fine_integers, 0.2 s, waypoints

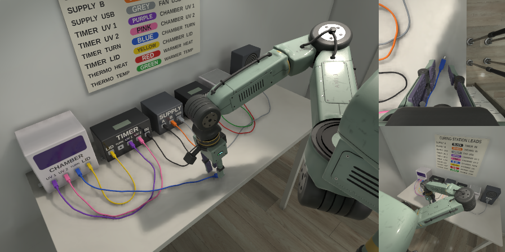R 524 10 42, -2 -21 -98, -100 6 1, 29. Base. Camera 156 394 647, 61 -48 -63, -63 -77 -3
52429,985,4165,20349,-21645,2113,2896,0,0,0

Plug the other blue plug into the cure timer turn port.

52436,1267,2494,20391,-21697,2123,2895,8,5,-1
